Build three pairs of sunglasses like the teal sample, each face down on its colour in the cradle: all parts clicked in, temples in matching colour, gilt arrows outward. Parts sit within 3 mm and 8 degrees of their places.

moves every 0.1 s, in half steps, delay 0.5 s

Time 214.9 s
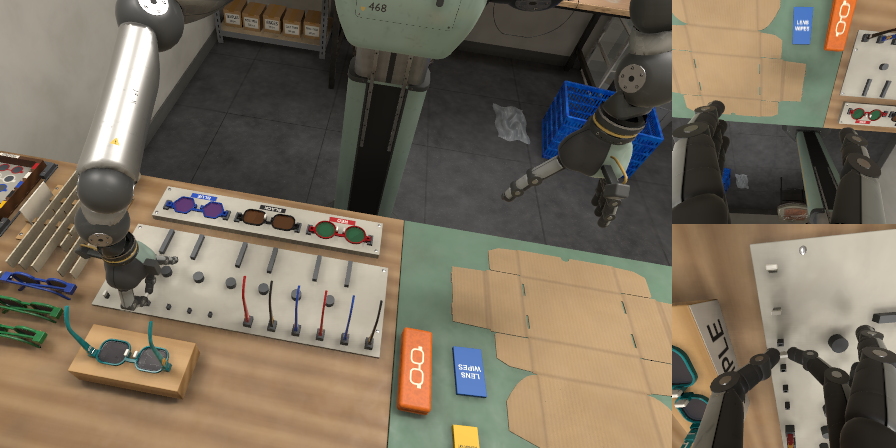C553 R421695352501600500517500598007t500487645i523584643m500511647r477588641e430587419 L599625358501600501401500517126t500576645i523426647m500426647r477426647e653535407

R582498577
R580498578
R579498577
R582498577
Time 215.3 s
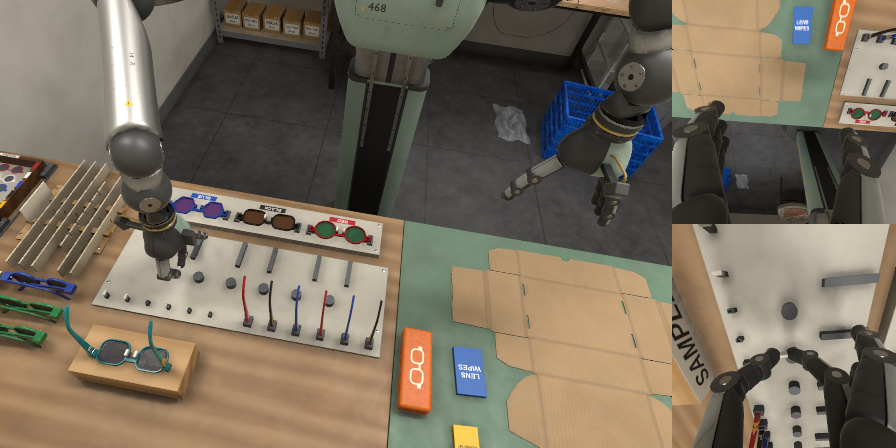C553 R438693368500600500518500598007t500487645i523579645m500511647r477588641e418584431 L599625359501600501401500517126t500576645i523426647m500426647r477426647e653535407

R580498575e505506494
R576498571e506502490
R565498562
R552500550
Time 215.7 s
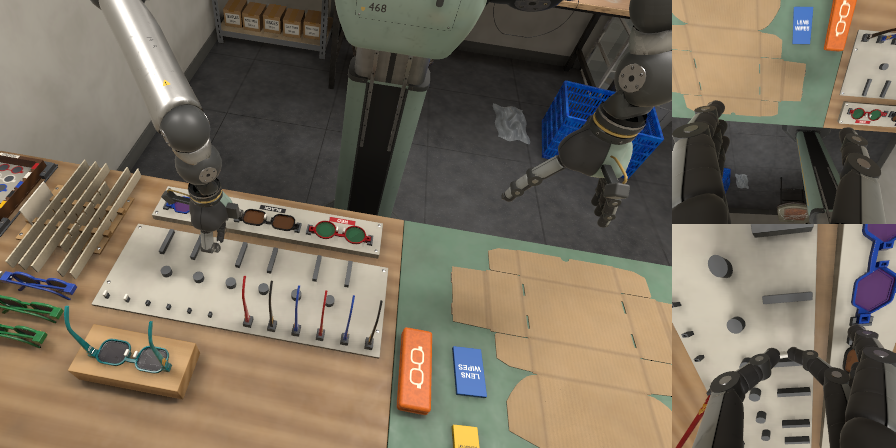C553 R455692385501600500518500598007t500487645i523578645m500511647r477588641e414585436 L599625359501600501401500517126t500576645i523426647m500426647r477426647e653535407

R535506536
R524514524
R515522516
R508526509
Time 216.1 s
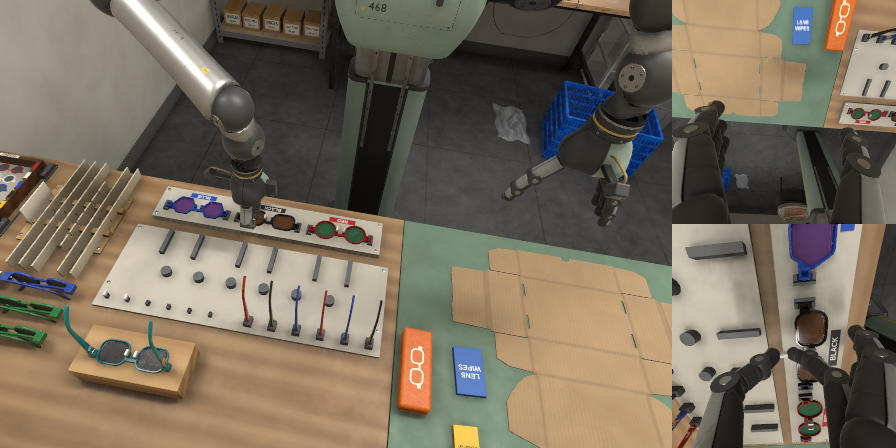C553 R473692402501600500518500598007t500487645i523578645m500511647r477588641e415586435 L599625359501600501401500517126t500576645i523426647m500426647r477426647e653535406

R502516504
hold
hold
hold
